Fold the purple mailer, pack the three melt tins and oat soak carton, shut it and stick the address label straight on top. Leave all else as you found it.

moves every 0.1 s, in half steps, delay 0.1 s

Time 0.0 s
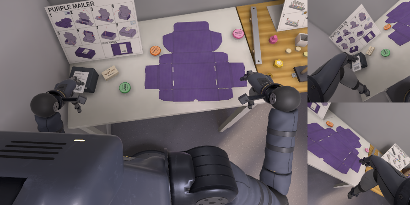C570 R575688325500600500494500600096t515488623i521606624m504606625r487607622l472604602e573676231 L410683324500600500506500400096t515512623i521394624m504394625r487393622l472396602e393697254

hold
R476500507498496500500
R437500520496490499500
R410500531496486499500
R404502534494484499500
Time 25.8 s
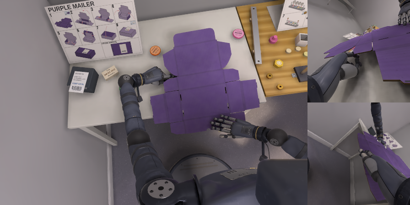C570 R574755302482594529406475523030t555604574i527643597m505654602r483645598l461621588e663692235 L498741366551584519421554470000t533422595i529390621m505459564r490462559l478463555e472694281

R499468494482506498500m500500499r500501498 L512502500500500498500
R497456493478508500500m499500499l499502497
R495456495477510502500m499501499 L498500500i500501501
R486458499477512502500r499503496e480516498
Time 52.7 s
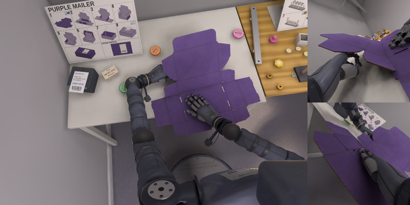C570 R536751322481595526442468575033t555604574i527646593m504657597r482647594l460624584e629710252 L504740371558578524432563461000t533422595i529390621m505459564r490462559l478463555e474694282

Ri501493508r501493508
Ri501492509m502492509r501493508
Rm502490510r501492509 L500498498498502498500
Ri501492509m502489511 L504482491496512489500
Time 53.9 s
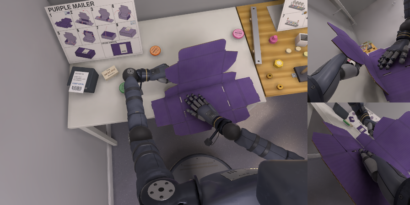C570 R535750322480594526442467574030t555604574i527643597m504654601r482645598l460624584e629711252 L508725357564577494425561474000t532423595i529390621m505459564r490462559l478463555e471693281

Rm501489511 L515492427508508520500t501499499
L515502427508504520500
Rm501489511 L514512429510502520500e478528424
Rr501494506 L513526433510502520500t501499499
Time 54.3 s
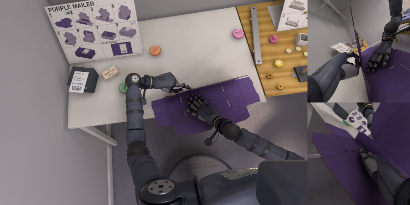C570 R535750322480594527442466574029t555604574i527643597m504654601r482644598l460624584e629711251 L510724340549587497414547482000t532422594i528390621m505459564r490462559l478463555e466703262

Rm501489511 L510528451509502518500
Rr500495505 L495502505502498500500t501500500i502500500
Ri500495505 L477476555497496483500
L454474576500494480500
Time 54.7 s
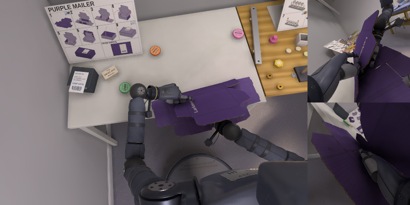C570 R535750322480594527442467574029t555604574i527643598m504653602r482644598l460624584e629711252 L511726335543590500411543483000t533421594i529389621m505459564r490462559l478463555e465703259

Rr501496505 L437484571503492484500
L425492558504488491500t500501501i499500500
L420496543505486495500
Ri500495505r500496504 L415494518508480502500
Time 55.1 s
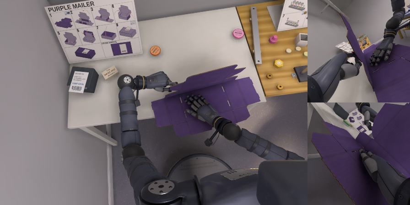C570 R536750322480594527442466574029t555604574i527643597m504654601r482645598l460624584e630711251 L497722349552585505418552478000t533422594i529390621m505459564r490462559l478463555e462698268

Rm501489512r500495505 L409492494507472505500t499500500
Rr500496504 L409490478507468507500
L418488469505468507500
Rm501488512 L457488449501472506500
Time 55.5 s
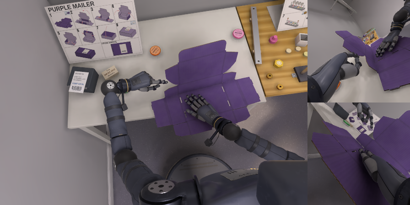C570 R536750322480594527442466574030t555604574i527643597m504654601r482645598l460624584e630711251 L480720348548586518421551466000t533422594i528390621m505459564r490462559l478463555e456698260

Ri500495506m501487513 L498490426497474504500
L517490416497476504500
Rm501487512 L517488416497476505500
Ri500495505 L516488418495476505500e522510390
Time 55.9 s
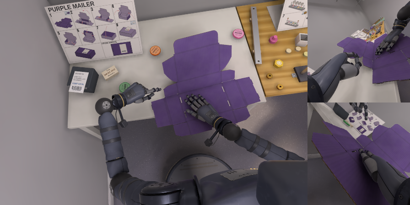C570 R536750322480594527442466574030t555604574i527643597m504654602r482645598l460624584e630711251 L476718334539588527427548451000t532422594i528390621m505459564r490462559l478463555e454703237

Rm501488511 L517488416495476503500e532506392
L517488416495476503500
L517488426497480504500
L511494457498488502500
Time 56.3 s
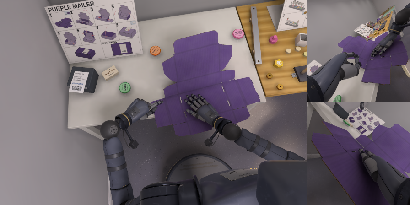C570 R535750322480594527442466574029t555604574i527643597m504654601r482644598l460624584e630710251 L479715315531590531436544436000t532422594i528390621m505459564r490462559l478463555e460704214

Ri500496505r501497504 L502500488
Rm501488512
Rr501496504
Rr501497503
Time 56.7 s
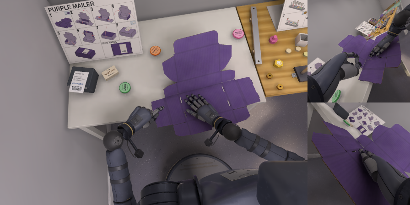C570 R536750322480594527442467574030t555604574i527644597m504654601r482645598l460624584e630710251 L481714310529591532440543433000t532422594i528390621m505459564r490462559l478463555e463703206

hold
R504520499m501487513r501496504 L501518484495496505500
R504516499 L507544455485490511500
R504512499i500495505 L509560433478484516500
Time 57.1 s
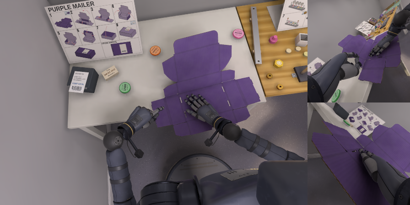C570 R536750322480594526442467574030t555604574i527643597m505654601r483645598l460624584e630710251 L481716307526592530440539430000t532422594i528390621m505459564r490462559l478463555e465702201

R503508496i500495505r500497503 L511564427476482518500e545482427
R503506496i500495504 L509562434478484516500e547484440
R505504497i500497502 L508558449481488515500e541488457
R504502499i500498501r500498502 L504558468483492513500
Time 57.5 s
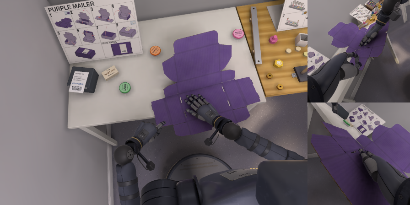C570 R536749322481595525442469575028t555604574i527641599m504652604r483643599l460624584e630711252 L482729293513598518445522419000t532422594i528390621m505459564r490462559l478463555e472699190

R502500498i500498502r500500501 L502558488486494509500
R502500498i500499501m500490509r500502498 L499542504489496506500
Ri500501499m500491508r500503497 L497518516
Ri500503497 L494504521500502502500
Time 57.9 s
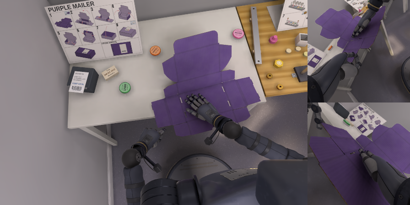C570 R536748322482596523441471575025t555604574i527639601m505650606r483643600l460624584e630710254 L482740289505600507448509415000t532422594i528390621m505459564r490462559l478463555e476700190

R502506502m500493506 L490502520500506500500
R503506505i500503498m500494505 L485500524500508500500
R503506507m500495505 L483500525500508500500
R503506507i500501499m500495504 L482500527500510500500
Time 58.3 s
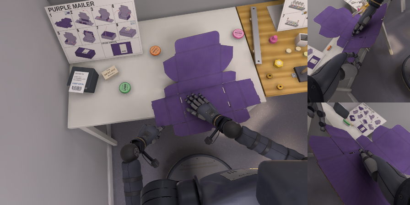C570 R536748322482596523441471575027t555604574i527643598m505649606r483645598l460624584e630710254 L480740293505600507445509417000t532422594i529391622m505459564r490462559l478463555e472701194

R501506506m500496504 L483500525500510500500
R501490504m500497503 L489496516502508498500
R502468502m500496504 L498494502i500498499
R508454502496496497500m500498502 L502492490503500496500e511498486
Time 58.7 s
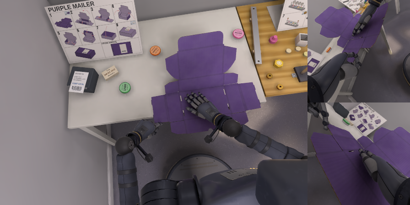C570 R536746323483596522441472576027t555604574i527644597m505648607r483645598l460624584e630710256 L477740298506600508439510421000t532422594i529391622m505459564r490462559l478463555e466702199

R520452500496490497500m500504496 L505490485505498497500i500499500
R537460497495482495500m500506494 L509484487507500495500i500501500
R549466498493474493500e574454558 L511476494509500494500
R557472499492470490500m500503497 L513472496512498492500i500501500
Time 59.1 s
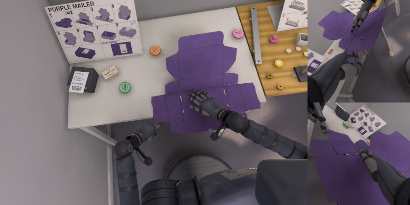C570 R542737323484597518433476570029t555604574i527644597m505651604r483645598l460624584e640704265 L478737296509599512440515422000t532422594i529390621m505459564r490462559l478463555e469701195

R559474500492470490500 L513472496512498490500
R560472498491470492500 L513472496512500490500
R560472498491468492500 L513470496512500490500
R560472498494468491500 L513470495510498490500
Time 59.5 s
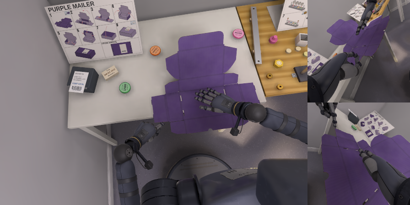C570 R553732322487599511419484557030t555604574i527644597m505654602r483645598l460624584e653694273 L481731295515597520441524423000t532422594i529390621m505459564r490462559l478463555e471700192

R558474497494470491500 L513470495510498492500
R543480498493478495500 L511480498509500494500
L504492499
hold
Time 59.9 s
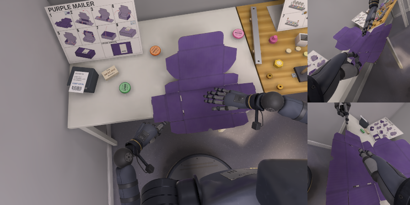C570 R565726322492600504408491539030t555604574i527644597m505654602r483645598l460624584e664680279 L484725295520594527444534425000t532422594i529390621m505459564r490462559l478463555e473699189

R498500500
hold
Lt501503504i500498499m500500501
Lt500523521i498493496m500498515r500501503l500501502
